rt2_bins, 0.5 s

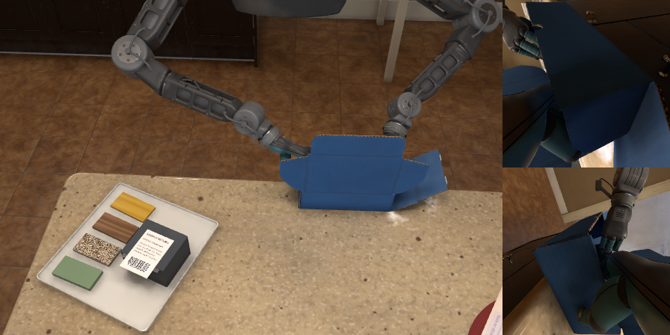R 484 56 41, 59 20 -78, -16 98 13, 16, tips 16 38 122, 23 70 125, 6 67 125, -10 43 56. L 491 282 50, 83 30 -47, -27 95 12, 0, tips 10 -39 123, 21 -51 124, 6 -50 125, -10 -43 56. Base. Camera 1453 26 1150, -67 -7 -74, -8 100 -2

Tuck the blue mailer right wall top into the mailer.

0 128 125 129 111 126 115 252 129 134 124 128 126 127 128 126 127 128 128 128 128 128 128 128 128 128 255 128 128 128 128 128 128 128 128 128 128 128 128 128 128 128
